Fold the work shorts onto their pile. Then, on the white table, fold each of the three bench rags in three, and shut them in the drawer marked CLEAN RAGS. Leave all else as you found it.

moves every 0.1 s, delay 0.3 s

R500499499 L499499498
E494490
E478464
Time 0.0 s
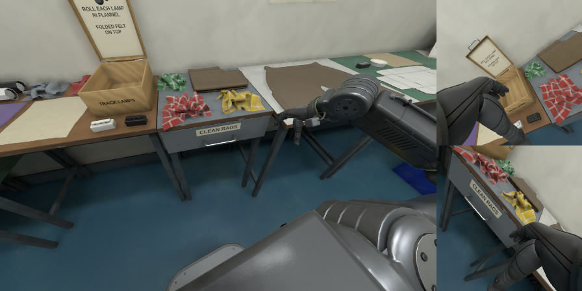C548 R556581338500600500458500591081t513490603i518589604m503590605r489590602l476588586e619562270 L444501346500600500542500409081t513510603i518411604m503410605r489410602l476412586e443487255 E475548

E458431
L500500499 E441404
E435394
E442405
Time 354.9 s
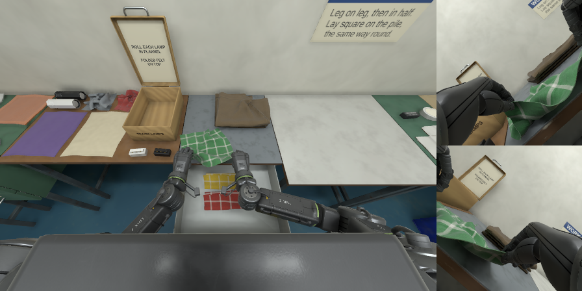C556 R516635327493574567494433574000t511534606i518542605m502540607r489538602l476540592e592609257 L469636327508575566491567426001t513453602i518441605m504438605r490443602l477441592e416617222 E500556

Ri494491496
R501497500499500500500 L500497499
R502494501498500499500 L500494500499499500500
R505488502496501499500i499489495 L501489500497499500500
R508483503494501499500e505496501 L502483501495498500500
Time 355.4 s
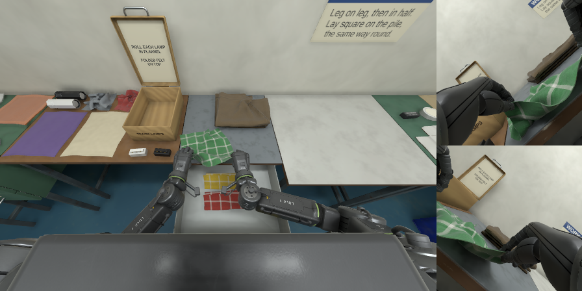C556 R516635328493574567494433574000t511536605i519541605m502540606r489538602l476540592e592609257 L469636327508575566491566426001t513453602i518441605m504438605r490443602l477441592e416617222 E500556

R510478504493502499500e505497498 L503479501493498501500
R512475504492502499500e503499495 L504476502493497501500
R512474504492502499500e501501495 L505475502492498501500
R512473504492502499500e500502495 L505474502493498501500
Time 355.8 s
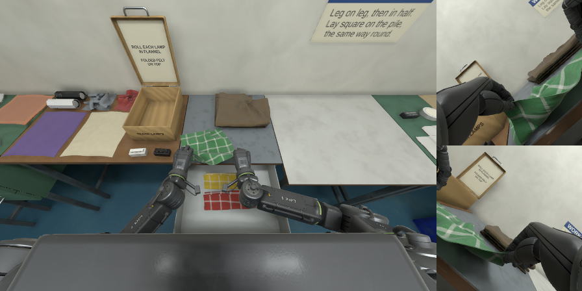C556 R518631328495577563494436577000t508536605i514543605m501541607r489538602l476540592e594608257 L470632327507577563492564423001t513453602i518441605m504438605r490443602l477441592e415617225 E500556

R512474504493502499500e498503496 L505474502493499501500
R512473504493502499500e497503497 L505474502493499500500
R511476503494501499500e496503498 L505476502493499500500
R509480503495501500500e496503499 L504480501495499500500
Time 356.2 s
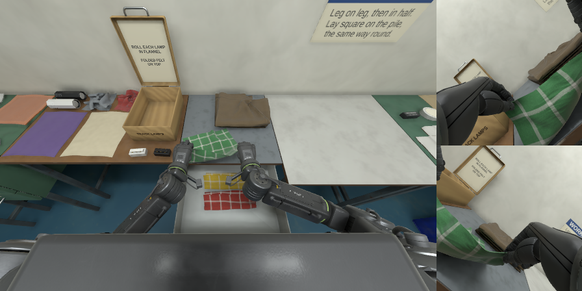C556 R522623330497583556495444582000t508536605i514543605m501541607r489538602l476540592e594608256 L471624328504582557494557418001t513453602i518441605m504438605r490443602l477441592e415618232 E500556

R506485502e496503500 L503485500
Re497502500 L501491500498500500500
hold
L500498499
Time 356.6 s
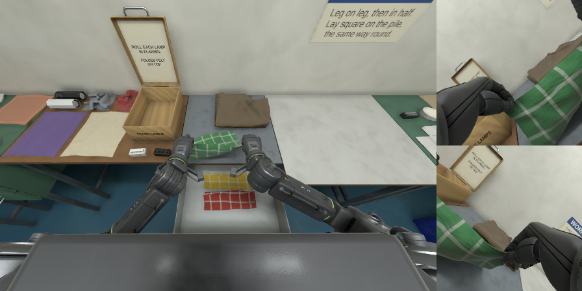C556 R525616331498586551496449586000t508536605i514543605m501541607r489538602l476540592e593609255 L472618329503586551495551414001t513453602i518441605m504438605r490443602l477441592e417619239 E500556

hold
L500499499
hold
hold
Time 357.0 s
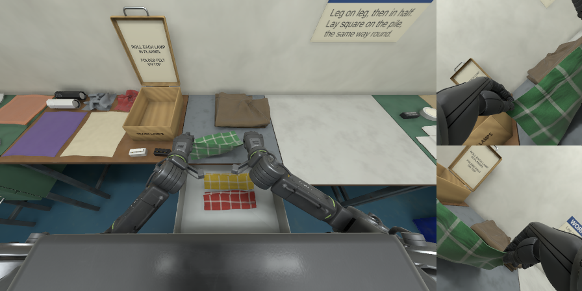C556 R526614331498587550496450587000t508536605i514543605m501541607r489538602l476540592e593609255 L472616329504586550495550414001t513453602i518441605m504438605r490443602l477441592e417619240 E500556

hold
L499499499
hold
hold
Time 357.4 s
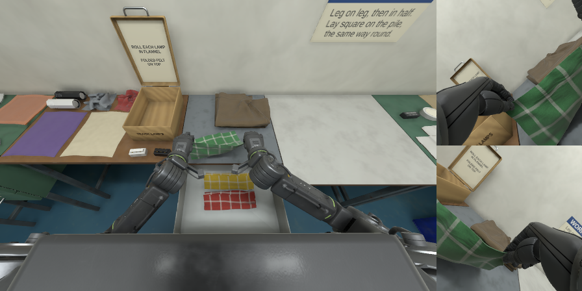C556 R526615331498587550496450586000t508536605i514543605m501541607r489538602l476540592e593609255 L473616329504587550495550414001t513453602i518441605m504438605r490443602l477441592e417619240 E500556

hold
hold
hold
R500497499 L500497500
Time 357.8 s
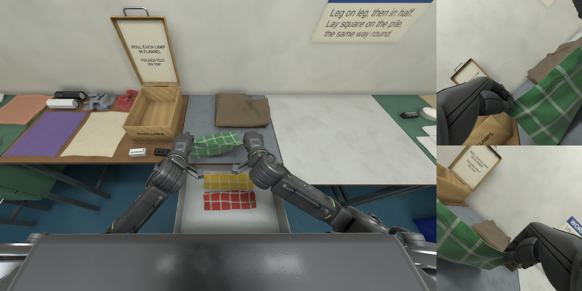C556 R526615331498587550496450586000t508536605i514543605m501541607r489538602l476540592e593609255 L472616329504586550495550414001t513453602i518441605m504438605r490443602l477441592e417619240 E500556

R500491499e500492500 L500491500e501492501
R500483499e500484500 L500483499e501484500
R500475499e499476501 L500475499e501476500
R500468498e499473502 L500468498e501473502
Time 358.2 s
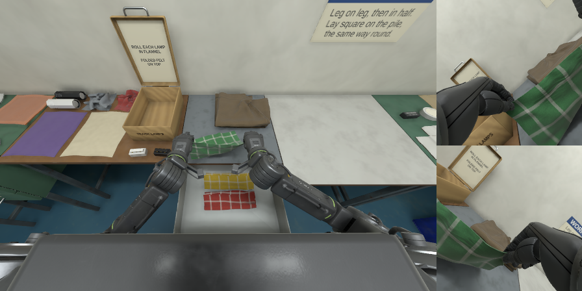C556 R526614331498587550496450587000t508536605i514543605m501541607r489538602l476540592e593609255 L472616329504587550495550414001t513453602i518441605m504438605r490443602l477441592e417619240 E500556

R500466499e499472503 L500467499e501472503
R500468499e499472502 L500468499e501472502
R500470499e499472501 L500471499e501472501
R500471499e499472501 L500471499e500472501
